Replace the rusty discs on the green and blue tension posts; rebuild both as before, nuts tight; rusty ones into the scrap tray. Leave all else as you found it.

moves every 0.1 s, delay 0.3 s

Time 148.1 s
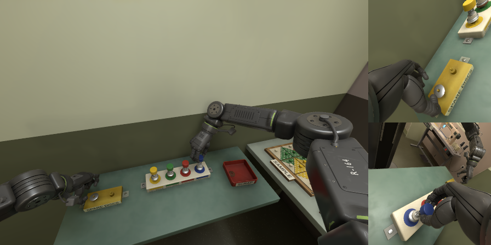C534 R517613354500600500424500436021t512523604i520557605m505557605r491536547l482535543e581555317 L418624322500600500486500401023t513486590i514436592m505463562r492466555l482467550e374563237

R503503499
R501504499
R501504499
R500504499
R500504499
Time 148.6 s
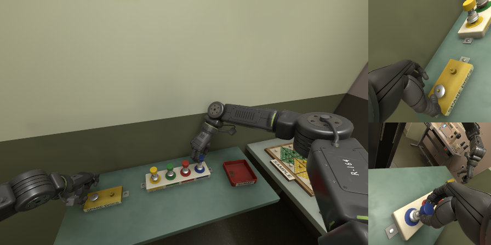C534 R517614354500600500424500436021t512523604i520557605m505557605r491536547l482535543e581555317 L418624322500600500486500401023t513486590i514436592m505463562r492466555l482467550e374563238

R500504499
R500503499
hold
hold
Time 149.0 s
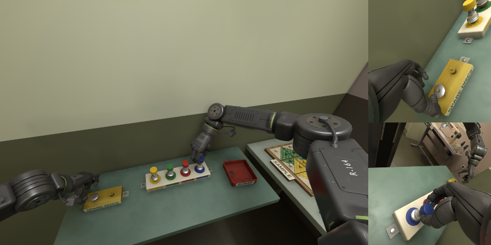C534 R517616354500600500424500436021t512523604i520557605m505557605r491536547l482535543e581556317 L418624322500600500486500401023t513486590i514436592m505463562r492466555l482467550e374563237

Rt501513496
R501502499500502500500
R501502499500511500500t501514496
R501502499500524500500
R501502499500542500500e530494484
R501502500500556500500
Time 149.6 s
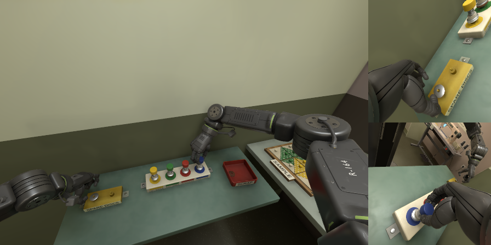C534 R517616354500600500423500436021t512523604i520556605m505556605r491536547l482535543e581556318 L418624323500600500486500401023t513486590i514436592m505463562r492466555l482467550e374563238

R501502500500565500500e535480477
R501502500500568501500
R501502499501565501500
R500502498501559502500e511480489
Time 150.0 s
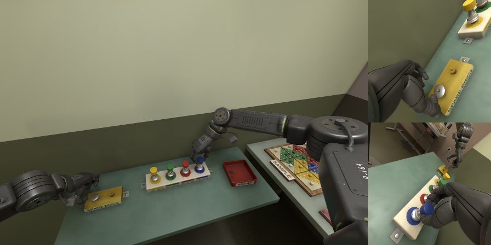C534 R517617354501600500405501470021t512523604i520557605m505557605r491536547l482535543e589555314 L418625323500600500486500401023t513486590i514436592m505463562r492466555l482467550e374563238

R500502498500556502500t499512496i499492498e509499493
R500502498500561502500e504515499
R500501500501567502500
R500500501503572501500
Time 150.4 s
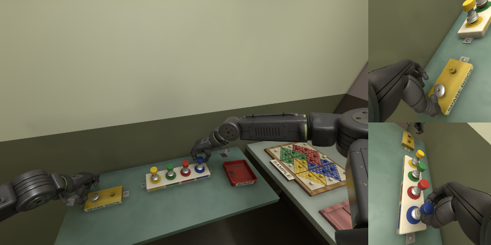C534 R518617355503600500409503541021t513524604i520558605m505557605r491536547l482535543e596546308 L418624323500600500486500401023t513486590i514436592m505463562r492466555l482467550e374563239

R501500501503573501500e464502524
R500501501503573500500e449486529
R501501501502573499500t502512497m501493498e434467529
R501501500502573498500e419451524
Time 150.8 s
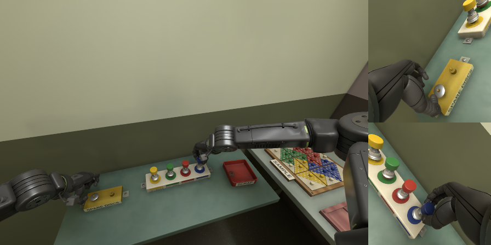C534 R517617354501600497458503591021t511524603i521557605m505557605r491536547l482535543e595550309 L418624323500600500486500401023t513486590i514436592m505463562r492466555l482467550e374563238

R502500500502570498500e414447515
R503500500502560498500e424458507
R503499500502545498500t502509498i499496499m500496499e443471501
R502500500501524499500t500502500i500499500m500499500e464481498
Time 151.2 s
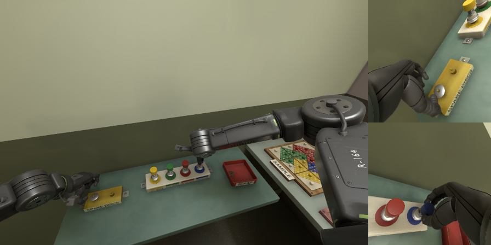C534 R517617354499600498537503593021t511523603i520556605m505557605r491536547l482535543e577542318 L418624323500600500486500401023t513486590i514436592m505463562r492466555l482467550e374563238

R502499500501506499500t500499500i500501500m500501500
R501498499500492499500t500499500i500502500m500502500
R500496499500478500500t500499500i500502500m500502500
R500497499500460500500t500499500i500503500m500503500
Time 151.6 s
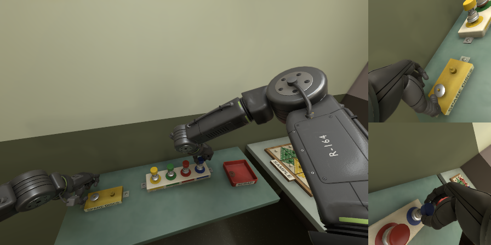C534 R517617354500600500580500560022t511522604i521557605m506557605r491536547l482535543e557530319 L418624323500600500486500401023t513486590i514436592m505463562r492466555l482467550e375563238

R500498499500444501500i500501500m500502500e547504493
R501499498500434500500e569522491
R501499498500429501500e583540486
R501499498500428501500t501499500i500501500r500500501l500499502e583550480
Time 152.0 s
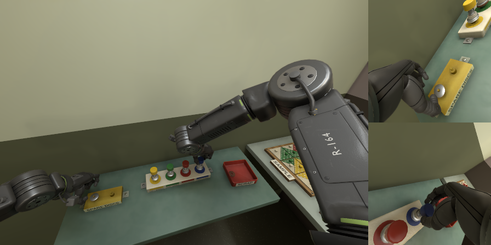C534 R517616354500600500567500574026t510520604i521559605m506560605r491536547l482535543e559527317 L418624322500600500486500401023t513486590i514436592m505463562r492466555l482467550e375563238

R502498500501428501500t501498500m500501500r500500503l500499503e573550475
R503499500502430501500r500499503e556540475
R503499501502432502500l500500502e537525480
R503498501501436502500t501499500i499501500r500500502
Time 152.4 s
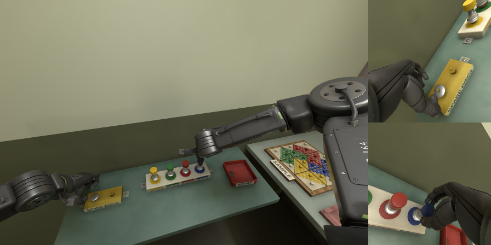C534 R516616353500600498496502600028t511520604i521560605m506561605r491536547l482535543e582536314 L418624323500600500486500401023t513486590i514436592m505463562r492466555l482467550e374563238

R501497503501441503500r500500502l500500501e510516495
R500497503501442503500l500500501e502528502
R500498502501437503500r500500502l500500501
R500498500500431503500l500500501
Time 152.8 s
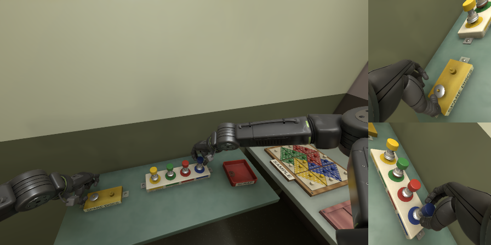C534 R517617353503600498427504568031t512518604i520561605m506562605r492535550l481534546e596546307 L418624323500600500486500401023t513486590i514436592m505463562r492466555l482467550e374563238

R499498498500428503500r500500502l501500501e466520524
R497497498499432504500t500504500i500497500m500495500r500499503l501499503
R497497498499444503500
R498498498500459502500i500497500m500495500e466504518
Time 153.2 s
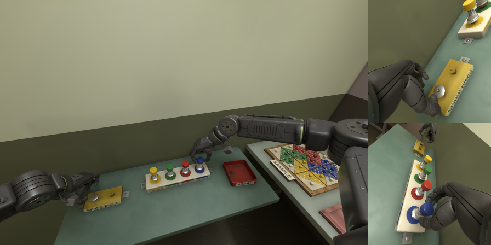C534 R518617354503600499400503506031t512518604i520561605m506562605r492535553l481534547e595555309 L418624323500600500486500401023t513486590i514436592m505463562r492466555l482467550e374563238

R500499498500477501500t500498500i500497500m500495500
R500499499500489500500i500497500m500495500
Ri500497500m500497500
Ri500497501m500501500
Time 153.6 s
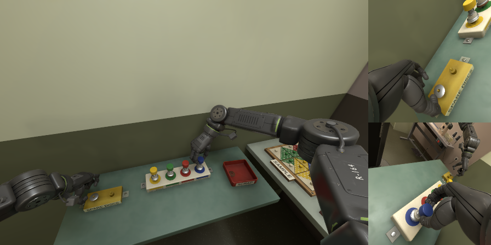C534 R517616354500600499418500443025t512520604i520558605m506557605r492534556l482533550e583558316 L418624322500600500486500401023t513486590i514436592m505463562r492466555l482467550e374563237

R501500499i500499501
Rt501504500i500499500m499497499r500500499l500500499
Rt501509499i499497498m499494498r500500497l500500498
Rt501510498i499496498m500493498l501500498
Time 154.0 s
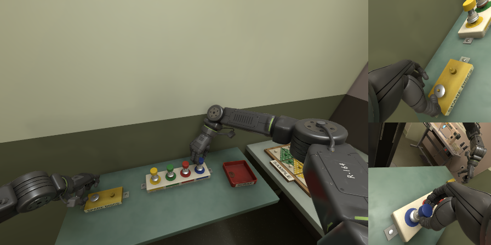C534 R517617354500600499424499435025t512518604i520556606m506555606r492534556l482533550e581559318 L418625323500600500486500401023t513486590i514436592m505463562r492466555l482467550e374563238

R502500499t501510498i499495499m500493498l501500498
Rt501510498r500500498l501500498
Rr500500498
Rt501511497i500494498m500492497r500500498l500500498
Rt501513497i500493498m500491497r500500498l500500498
Rr500500498
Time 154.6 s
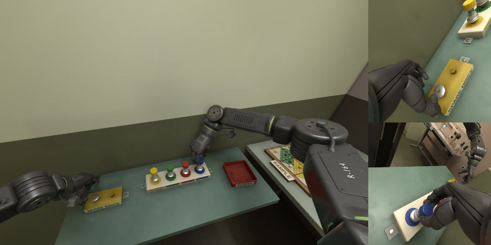C534 R517617354500600499424500435022t512520604i519555605m505554606r492534552l483533547e581559317 L418625322500600500486500401023t513486590i514436592m505463562r492466555l482467550e375563238

R501500499500501500500r500500498l500500498
R502500499500510500500m499491496r500501498
R502500499500523500500
R502500499501541499500
R502500499501556499500e538490479
R502500499501565500500t503513497r500501499l500501499
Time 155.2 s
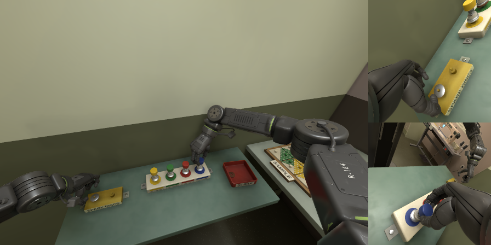C534 R517617354500600499422499437021t512521604i520555605m506554606r492534549l482533544e582559317 L418625322500600500486500401023t513486590i514436592m505463562r492466555l482467550e375563238

R502500499500568501500
R502500499500566502500e523477482
R501500498500562502500
R501500497500560502500e505489495
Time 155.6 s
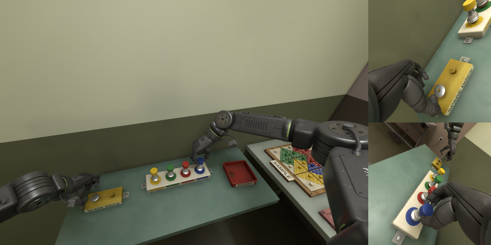C534 R517618354502600500401502486021t512521604i521555605m505554605r492535548l482534543e593557311 L418625323500600500486500401023t513486590i514436592m505463562r492466555l482467550e375563238

R500500497501562502500
R500500498502566501500
R500499498502570501500
R500499498503572501500e465500524
